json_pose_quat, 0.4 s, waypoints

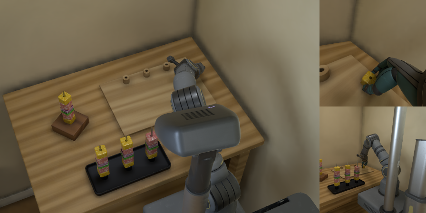R 591 -196 31, 37 8 -93, 20 -98 0, 19, tips 13 17 105, 13 61 106, 5 36 62. Base. Camera -440 434 1368, 56 -27 -79, -41 -91 2
{"arm": {"position": [0.591, -0.196, 0.031], "rotation": [0.020, -0.977, -0.098, -0.189], "gripper": 0.019, "thumb": [0.013, 0.017, 0.105], "index": [0.013, 0.061, 0.106], "middle": [0.005, 0.036, 0.062]}, "base": [0.000, 0.000, 0.000]}

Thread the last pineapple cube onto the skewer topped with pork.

{"arm": {"position": [0.591, -0.195, 0.042], "gripper": 0.002, "thumb": [0.014, 0.026, 0.103], "index": [0.014, 0.052, 0.104], "middle": [0.006, 0.036, 0.059]}}
